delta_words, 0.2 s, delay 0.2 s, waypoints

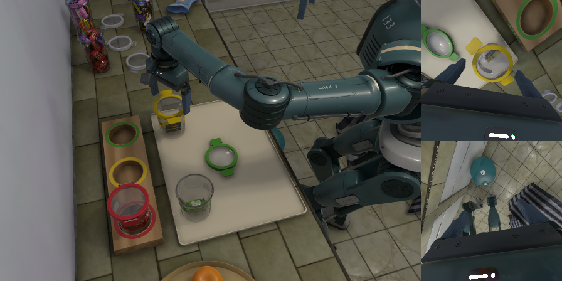R 321 578 1062, 0 100 0, 48 0 88, 110. L -113 640 679, -1 100 -2, -78 1 63, 110. Base. Camera 772, 0 77 64, 100 0 0

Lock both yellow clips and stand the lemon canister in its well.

R right 0 L up 3 near 1 tipnear 5 cw 13 tipleft 8 B500500500
